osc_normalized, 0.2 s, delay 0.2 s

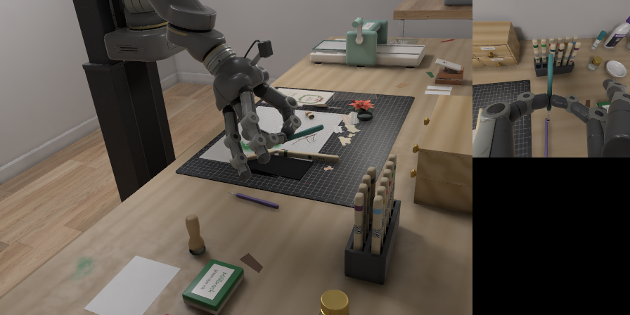R 686 -420 169, 71 -13 -70, -16 -99 2, 2, tips 0 -17 158, 30 102 172, 0 8 160, -30 102 172. Camera 985 -1066 522, -47 75 -47, 87 48 -11

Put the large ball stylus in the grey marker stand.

[0.017, 0.011, 0.009, -0.005, -0.013, 0.006, 1.00, 0.000, 0.006, -0.006, 0.000, -0.011, 0.007, 0.000, 0.000, 0.000, 0.000, -0.008, 0.002]
